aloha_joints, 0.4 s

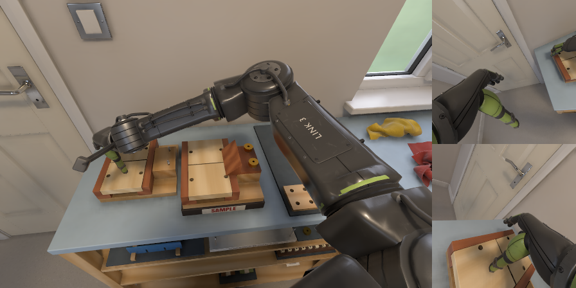R joints 98 13 -111 88 42 -44 80, 592 63 86, 25 12 -96, 87 40 28, 96, tips 15 -12 123, 24 106 124, 6 106 125, -10 40 66, -22 39 59. L joints 109 65 -73 102 83 -92 36, 478 331 318, 0 -1 -100, -100 0 0, 96, tips 15 12 123, 21 -106 124, 4 -106 125, -13 -107 122, -28 -104 102. Torso joints 344. Base. Camera 95 -35 518, 65 -33 -69, -45 -89 0
[1.907, 1.141, -1.276, 1.783, 1.454, -1.608, 0.621, 1.00, 0.015, 0.012, 0.123, 0.021, -0.106, 0.124, 0.004, -0.106, 0.125, -0.013, -0.107, 0.122, -0.028, -0.104, 0.102, 1.707, 0.234, -1.942, 1.533, 0.741, -0.774, 1.389, 1.00, 0.015, -0.012, 0.123, 0.024, 0.106, 0.124, 0.006, 0.106, 0.125, -0.010, 0.040, 0.066, -0.022, 0.039, 0.059, 0.344, 0.000, 0.000, 0.000]

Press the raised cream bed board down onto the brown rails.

[1.904, 1.138, -1.278, 1.778, 1.452, -1.605, 0.620, 1.00, 0.015, 0.011, 0.123, 0.021, -0.106, 0.124, 0.004, -0.106, 0.125, -0.013, -0.107, 0.122, -0.028, -0.104, 0.102, 1.663, 0.232, -1.941, 1.519, 0.684, -0.773, 1.403, 1.00, 0.016, -0.012, 0.123, 0.024, 0.106, 0.124, 0.006, 0.106, 0.125, -0.010, 0.040, 0.066, -0.021, 0.039, 0.060, 0.345, 0.000, 0.000, 0.000]
